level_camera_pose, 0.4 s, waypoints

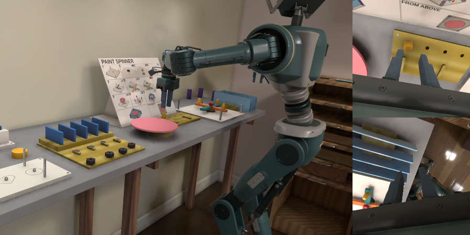R 484 209 1797, 0 100 0, 100 0 -9, 29. L -13 311 1393, 0 100 0, 57 0 82, 30. Base. Camera 389, 3 25 97, 99 -10 0
R621552699500600500600500491029 L497578598500600500557500582030 B500500500

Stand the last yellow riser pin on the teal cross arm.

R621553699 L495578597500600500557500582030 B500501500
